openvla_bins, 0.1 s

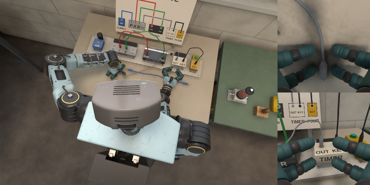R 227 -156 1118, 37 -89 26, 93 36 -10, 23, tips 19 -19 109, 19 20 109, -19 20 109, -19 -20 109. L -153 -136 1226, 0 27 96, -64 74 -21, 22, tips 19 19 109, 19 -19 109, -19 -19 109, -19 19 109. Base. Camera 1136, 0 -27 -96

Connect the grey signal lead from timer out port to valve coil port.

128 128 128 128 128 128 52 128 128 128 128 128 128 128 128 128 128 128 128 128 128 128 128 128 128 46 128 126 128 128 130 128 128 130 128 128 126 128 128 128 128
